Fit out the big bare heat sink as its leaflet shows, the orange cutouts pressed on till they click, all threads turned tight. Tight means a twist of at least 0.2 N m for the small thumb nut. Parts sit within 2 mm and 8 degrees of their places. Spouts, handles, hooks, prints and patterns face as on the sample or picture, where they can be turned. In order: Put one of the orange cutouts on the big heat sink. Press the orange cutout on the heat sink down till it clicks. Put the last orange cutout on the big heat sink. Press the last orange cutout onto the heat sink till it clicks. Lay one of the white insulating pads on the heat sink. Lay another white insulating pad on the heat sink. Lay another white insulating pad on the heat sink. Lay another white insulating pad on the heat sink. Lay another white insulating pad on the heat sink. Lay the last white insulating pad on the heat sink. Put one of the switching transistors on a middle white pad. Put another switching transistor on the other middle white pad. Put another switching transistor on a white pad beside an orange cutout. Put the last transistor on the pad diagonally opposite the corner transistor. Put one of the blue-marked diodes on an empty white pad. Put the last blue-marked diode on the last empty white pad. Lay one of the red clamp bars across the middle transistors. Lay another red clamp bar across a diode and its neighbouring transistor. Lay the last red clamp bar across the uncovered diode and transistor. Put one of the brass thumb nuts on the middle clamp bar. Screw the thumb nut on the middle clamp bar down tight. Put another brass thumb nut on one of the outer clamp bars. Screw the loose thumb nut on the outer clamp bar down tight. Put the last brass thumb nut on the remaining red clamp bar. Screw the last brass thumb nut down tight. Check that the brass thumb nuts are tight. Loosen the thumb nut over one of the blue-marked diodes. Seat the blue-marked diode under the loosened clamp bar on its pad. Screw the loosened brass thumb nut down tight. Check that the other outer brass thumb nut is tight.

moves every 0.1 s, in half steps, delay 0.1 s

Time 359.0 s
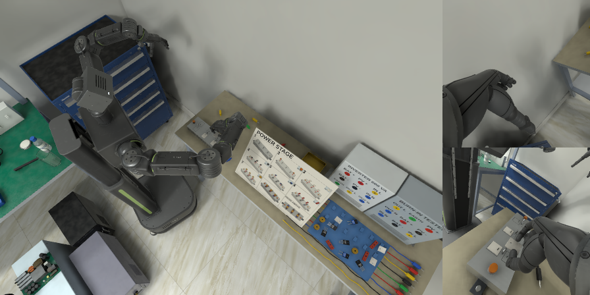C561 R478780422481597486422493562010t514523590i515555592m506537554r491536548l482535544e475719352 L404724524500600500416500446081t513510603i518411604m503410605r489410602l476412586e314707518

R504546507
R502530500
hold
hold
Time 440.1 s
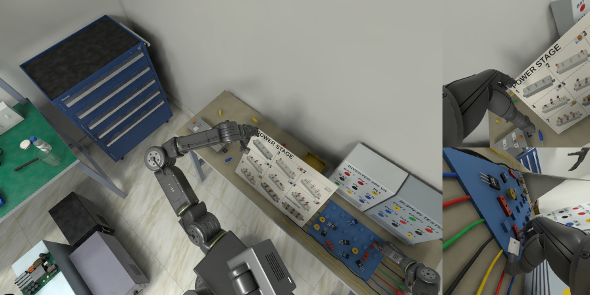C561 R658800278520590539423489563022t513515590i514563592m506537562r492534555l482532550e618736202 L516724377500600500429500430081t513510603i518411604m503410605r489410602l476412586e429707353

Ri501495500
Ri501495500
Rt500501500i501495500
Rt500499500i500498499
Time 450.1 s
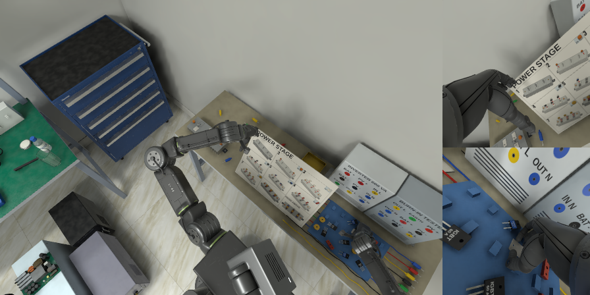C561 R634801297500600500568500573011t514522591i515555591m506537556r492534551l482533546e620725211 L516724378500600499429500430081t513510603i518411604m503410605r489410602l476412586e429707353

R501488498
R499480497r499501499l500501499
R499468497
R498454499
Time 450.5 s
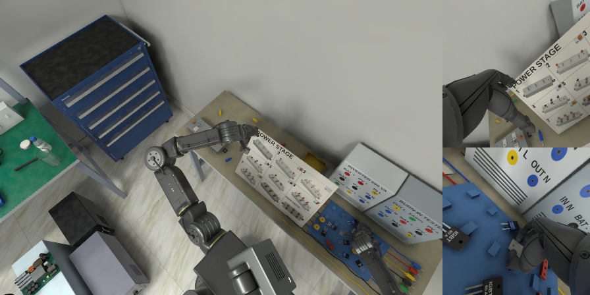C561 R634800297500600500568500573011t514522591i515555591m506537555r492534549l482534544e620724210 L516724378500600499429500430081t513510603i518411604m503410605r489410602l476412586e429707353

R498438499
R495426496e498464486
R485424484e496462476
R475430473
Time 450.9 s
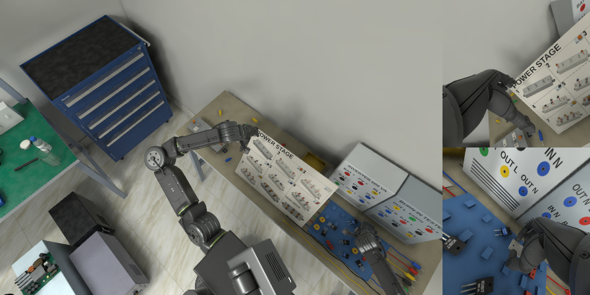C561 R634791297500600500568500573011t514522591i515555591m506538555r491535549l482535544e620720208 L516724378500600499429500430081t513510603i518411604m503410605r489410602l476412586e429707353

R458438458
R444444445
R432446433
R425446425
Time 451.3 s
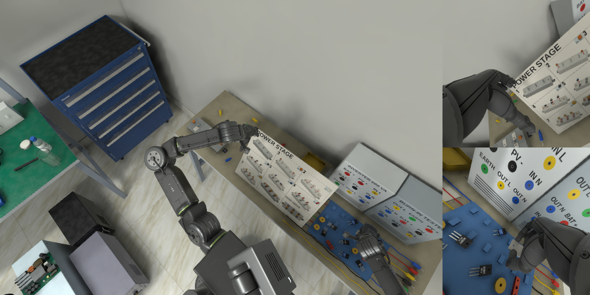C561 R628779291500600500568500573011t514522591i515555591m506538555r491535549l482535544e619716200 L516724378500600499429500430081t513510603i518411604m503410605r489410602l476412586e429707353

R423444424
R424446427e475494431
R436456439e478492443
R450466452
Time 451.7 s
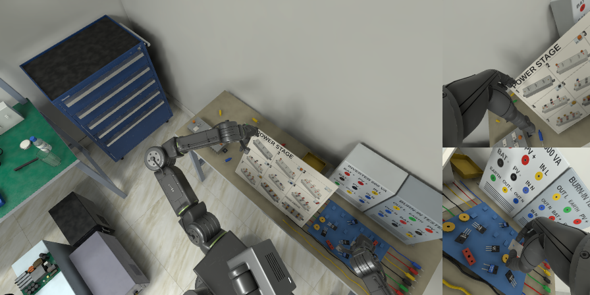C561 R616770279500600500568499573011t514522591i515555591m506538555r491535549l482535544e615715187 L516724377500600499429500430081t513510603i518411604m503410605r489410602l476412586e429707353

R470480470
R485490484
hold
hold
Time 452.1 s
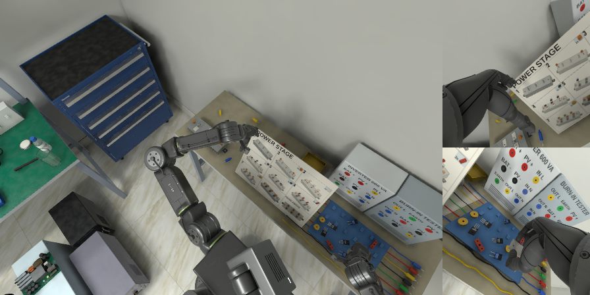C561 R610766272500600500568500573011t514522591i515555591m506538555r491535549l482535544e612715182 L516724377500600499429500430081t513510603i518411604m503410605r489410602l476412586e429707353

hold
hold
B500503500
B500508499
B499514498
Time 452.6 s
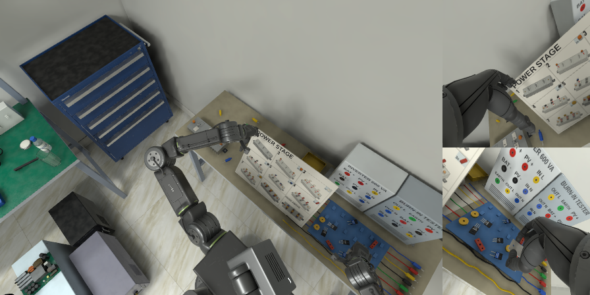C561 R609766272500600500568500573011t514522591i515555591m506538555r491535549l482535544e612714182 L516724378500600500429500430081t513510603i518411604m503410605r489410602l476412586e429707353

R495498502 B499519497
B498525497
B498530496
B498535495
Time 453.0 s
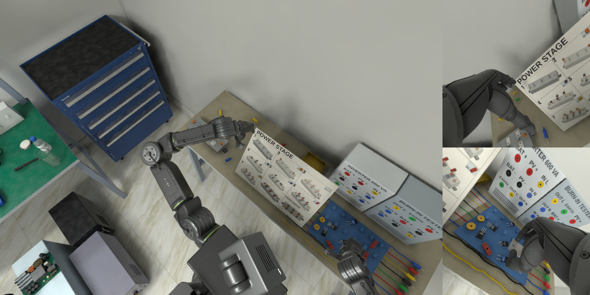C561 R603766277500600500569500573011t514522591i515555591m506538555r491535549l482535544e607714186 L511724383500600500428500430081t513510603i518411604m503410605r489410602l476412586e424707359

B498540494
B498546494
B497550493
B497554493
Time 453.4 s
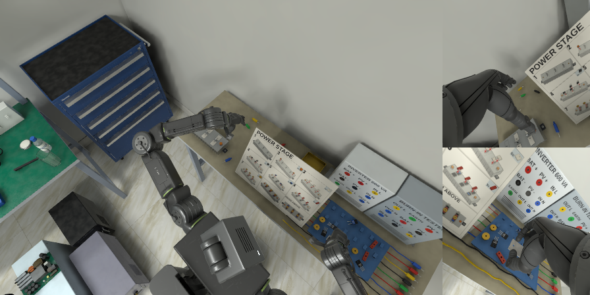C561 R591766287500600500570500571011t514522591i515555591m506538555r491535549l482535544e594714195 L501724394500600500427500432081t513510603i518411604m503410605r489410602l476412586e414707371

B497558492
B497562492
B497565491
B496568491
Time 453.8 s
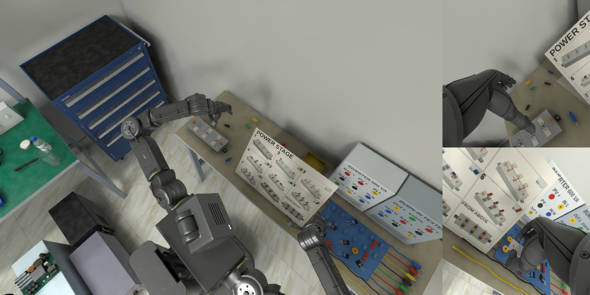C561 R574766301500600500572500570011t514522591i515555591m506538555r491535549l482535544e576714208 L487724411500600500425500433081t513510603i518411604m503410605r489410602l476412586e400707388

B496571490
B496573490
B497574490
B497576490
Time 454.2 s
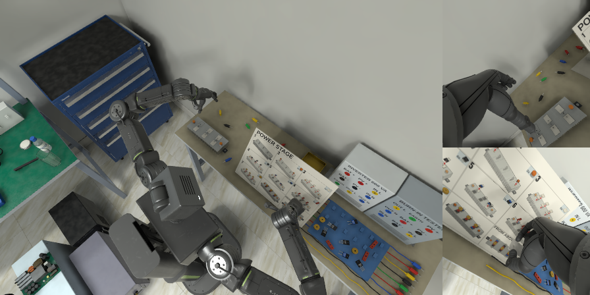C561 R554766319500600500574500568011t514522591i515555591m506538555r491535549l482535544e554714226 L470724431500600500424500435081t513510603i518411604m503410605r489410602l476412586e383707410

B496577489
B496577489
B496576489
B496576490
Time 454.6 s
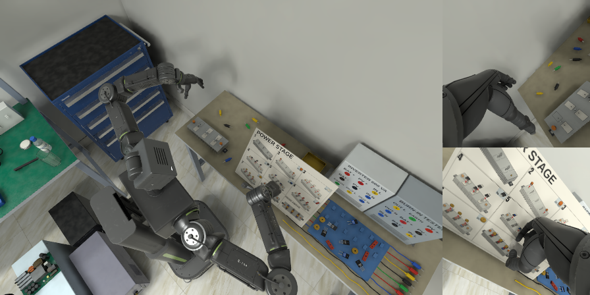C561 R537766336500600500575500566011t514522591i515555591m506538555r491535549l482535544e530714245 L455724450500600499422499438081t513510603i518411604m503410605r489410602l476412586e365707435

B496575490
B496574490
B497572490
B497570490
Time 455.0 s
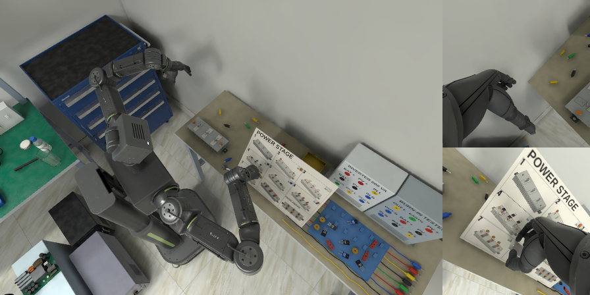C561 R514766358500600500577500563011t514522591i515555591m506538555r491535549l482535544e508714265 L436724475500600499420500440081t513510603i518411604m503410605r489410602l476412586e349707459

B497568491
B496565491
B496561492
B497557492
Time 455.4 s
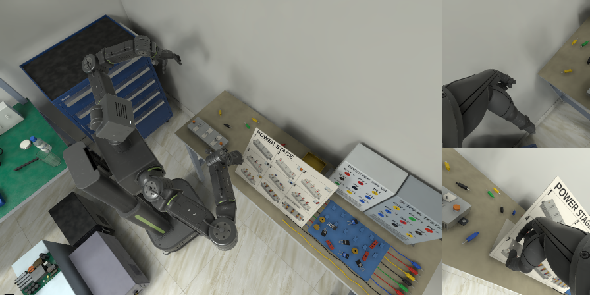C561 R497766376500600500579500561011t514522591i515555591m506538555r491535549l482535544e488714284 L422724495500600499418499442081t513510603i518411604m503410605r489410602l476412586e334707482

B497553493
B498549493
B498544494
B498539494
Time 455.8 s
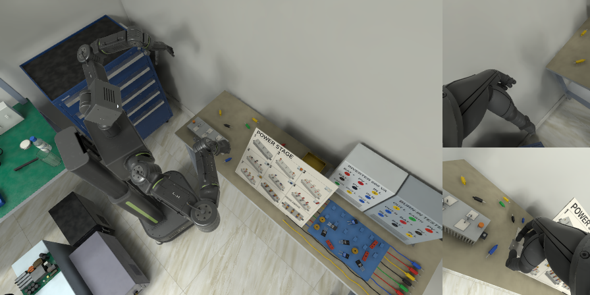C561 R486766389500600500580500560011t514522591i515555591m506538555r491535549l482535544e473714299 L413724509500600499417500444081t513510603i518411604m503410605r489410602l476412586e323707501

B498534495
B498529496
B498524497
B499518498
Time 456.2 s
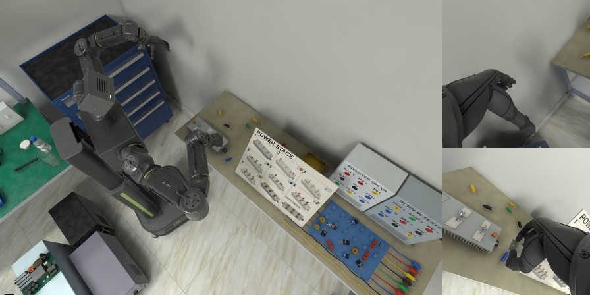C561 R477766399500600500581500559011t514522591i515555591m506538555r491535549l482535544e463715309 L406724520500600499417500445081t513510603i518411604m503410605r489410602l476412586e316707513

B500512498
B500506499
hold
hold
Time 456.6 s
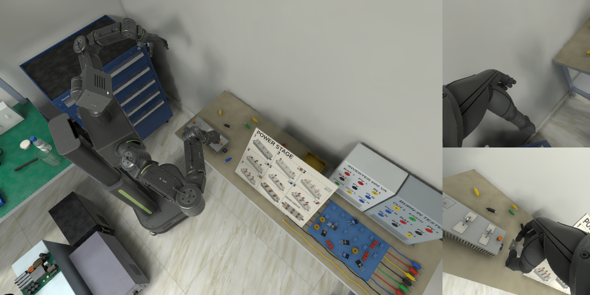C561 R474766403500600500581500558011t514522591i515555591m506538555r491535549l482535544e459715313 L404724525500600499416500445081t513510603i518411604m503410605r489410602l476412586e313707518

hold
hold
hold
R492504517500482500500
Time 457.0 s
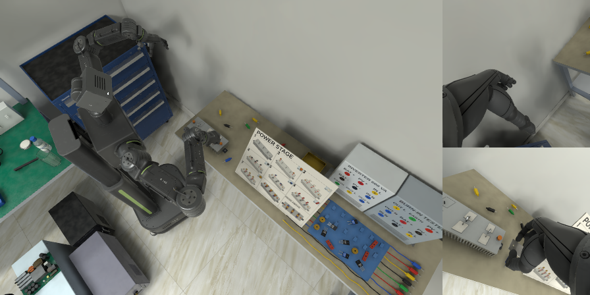C561 R474766402500600500581500558011t514522591i515555591m506538555r491535549l482535544e459714313 L404724524500600500416500445081t513510603i518411604m503410605r489410602l476412586e313707517

R484512533502464500500
R475518552502442500500
R470522563501432502500
R469522569503426503500
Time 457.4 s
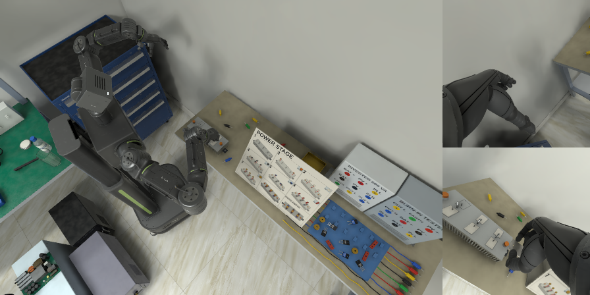C561 R471768408500600500567500574011t514522591i515555591m506538555r491535549l482535544e461714315 L404724524500600500416500445081t513510603i518411604m503410605r489410602l476412586e313707517

R466524570503422503500e529490550
R466524570503422503500e531486557
R466524570503422503500
R466524572503422503500
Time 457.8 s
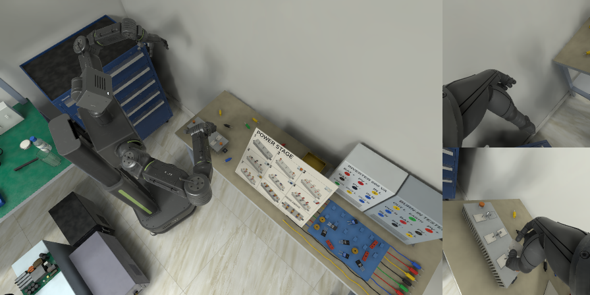C561 R466772420498600500528501596011t514522591i515555591m506538555r491535549l482535544e466713323 L404724524500600500416500445081t513510603i518411604m503410605r489410602l476412586e313707517

R468524572503422503500
R468524572501422502500
R468524572501422502500
R466524572501422504500
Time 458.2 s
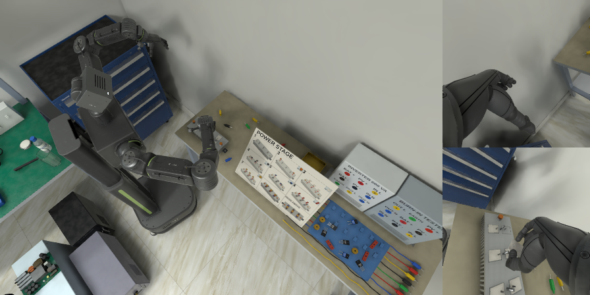C561 R461777433496600498482501598011t514522591i515555591m506538555r491535549l482535544e471713337 L404724524500600500416500445081t513510603i518411604m503410605r489410602l476412586e313707517

R466526570501422504500
R468534564501424504500
R472542555501428502500e505548604
R481548536502450500500e500542576
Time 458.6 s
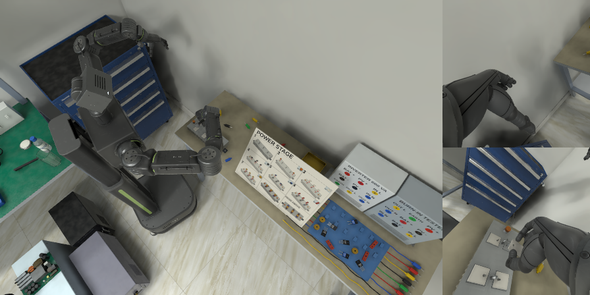C561 R456781443495600496446501584011t514522591i515555591m506538555r491535549l482535544e475720355 L404724524500600500416500445081t513510603i518411604m503410605r489410602l476412586e313707517

R489546520
R495532505500492498500
hold
hold
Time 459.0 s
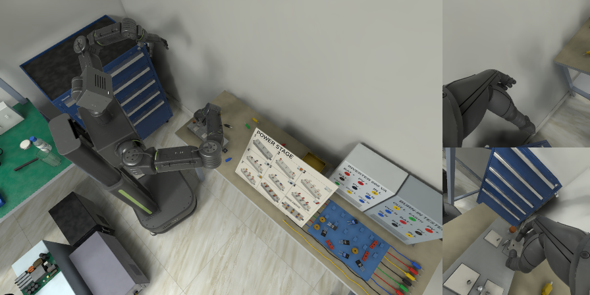C561 R454789448496600495428500570011t514522591i515555591m506538555r491535549l482535544e475726364 L404724524500600499416500445081t513510603i518411604m503410605r489410602l476412586e313707517

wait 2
R500502498502500500500
R501504496
R501506496
hold
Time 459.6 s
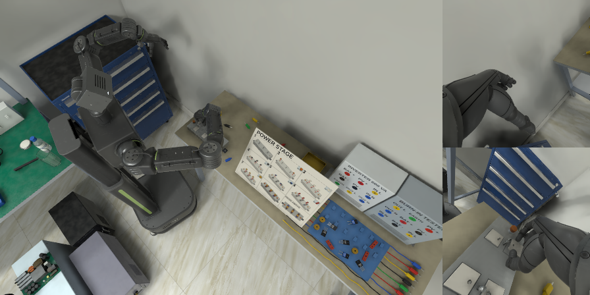C561 R454789448496600496428500570011t514522591i515555591m506538555r491535549l482535544e475726364 L404724524500600499416500445081t513510603i518411604m503410605r489410602l476412586e313707517

R499504498
R499504498
hold
hold
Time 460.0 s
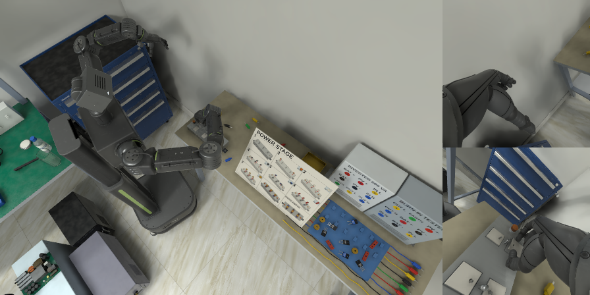C561 R454790448496600496428500570011t514522591i515555591m506538555r491535549l482535544e475727364 L404724524500600500416500445081t513510603i518411604m503410605r489410602l476412586e313707517

hold
hold
R498504500500498500500
R498510500
